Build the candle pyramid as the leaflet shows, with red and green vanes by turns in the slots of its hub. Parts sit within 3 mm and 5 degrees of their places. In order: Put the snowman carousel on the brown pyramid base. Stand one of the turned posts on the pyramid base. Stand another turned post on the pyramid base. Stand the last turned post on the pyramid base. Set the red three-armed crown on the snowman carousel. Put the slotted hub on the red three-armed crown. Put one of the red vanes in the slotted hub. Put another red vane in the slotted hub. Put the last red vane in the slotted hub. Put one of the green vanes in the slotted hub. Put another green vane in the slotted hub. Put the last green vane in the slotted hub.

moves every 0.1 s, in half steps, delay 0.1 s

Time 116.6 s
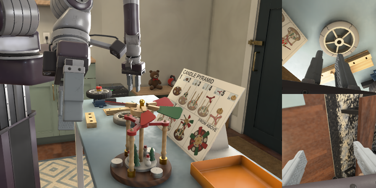C514 R473542348508586450533451420094e441434402 L495575541504599516405499532027e480449526

L479548620514446501500
L478550618516448501500
L480554616516450499500
L482556610516454499500
L484550589516462499500
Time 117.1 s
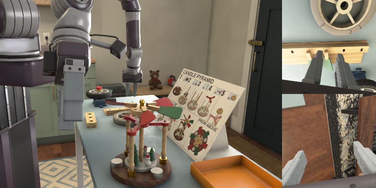C514 R473542348508586450533451420094e440434402 L490590573494596526401498484027e482465547

L489544565512472497500
L493534541508484497500
L494524523506492498500
Re502500500 Le492518497
L498502502502498500500
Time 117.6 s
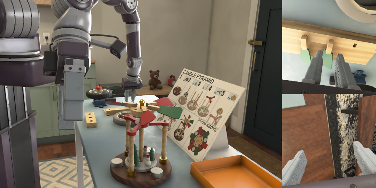C514 R473542348508586450533451420094e440434402 L487600586490595531406501466027e482477557

hold
hold
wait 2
L500498498
L500498496
hold
